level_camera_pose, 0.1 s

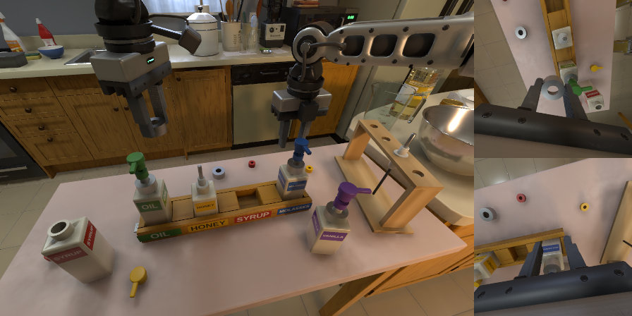R 134 278 395, 0 100 0, 97 0 22, 38. L -147 181 311, 0 100 0, -23 0 -97, 37. Base. Camera 424, 0 64 77, 100 0 0
R533569349500600500597500522038 L463545328500600500477500403037 B500500500

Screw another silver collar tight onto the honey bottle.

R544577355500600500597500522038 L474544324500600500487500401028
